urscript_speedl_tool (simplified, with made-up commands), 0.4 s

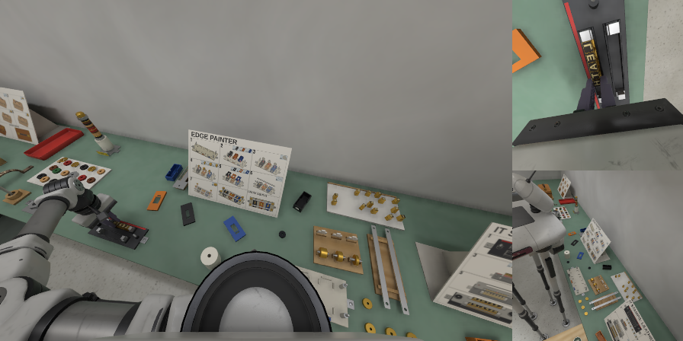R -558 637 288, 1 100 0, -27 1 -96, 12. Base. Head 0 49. Camera 677, 0 75 66, 100 0 0

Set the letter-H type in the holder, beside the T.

speedl(in_tool([-0.001, 0.001, 0.005, -0.01, 0.01, 0.00]), a=5)
rq_move(192)
set_base([0.000, 0.000, 0.000])
set_head([0.00, 0.00])
